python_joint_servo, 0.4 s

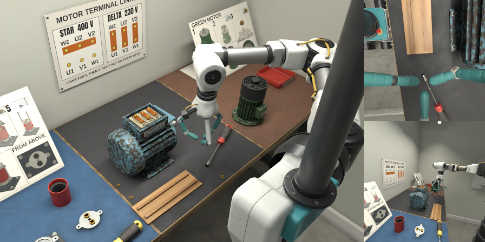R joints 94 59 -90 118 -89 90 -89, 417 -198 134, 1 0 -100, 84 -54 0, 19, tips 0 -16 167, 14 8 168, -14 8 167. Torso joints 332. Base. Camera -134 443 947, 54 -54 -65, -67 -74 5
arm.servo_j([1.647, 1.036, -1.574, 2.068, -1.561, 1.578, -1.545])
arm.gripper.move(0.019)
arm.move_thumb(0.000, -0.016, 0.167)
arm.move_index(0.014, 0.008, 0.168)
arm.move_middle(-0.014, 0.008, 0.167)
torso.move(0.332)
base.move(0.000, 0.000, 0.000)

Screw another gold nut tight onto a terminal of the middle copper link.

arm.servo_j([1.475, 1.233, -1.653, 2.228, -1.747, 1.429, -1.391])
arm.move_index(0.014, 0.007, 0.168)
arm.move_middle(-0.013, 0.009, 0.167)
